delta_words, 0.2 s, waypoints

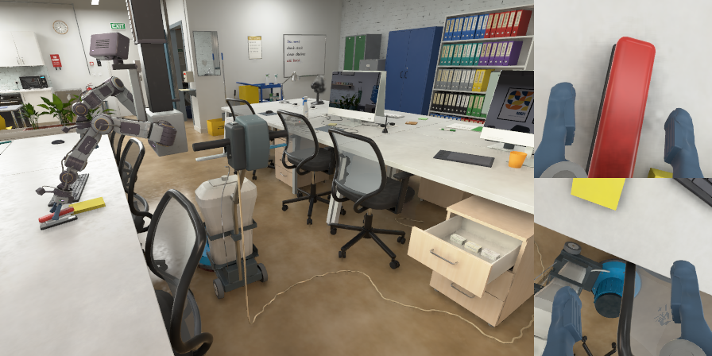R -893 374 1401, 2 100 -4, -93 3 36, 72. L -957 606 1132, -40 85 -33, -64 -1 77, 72. Base. Camera 1407, -1 38 93, 100 3 0

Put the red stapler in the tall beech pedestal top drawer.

R right 0 L down 11 near 1 tipaway 0
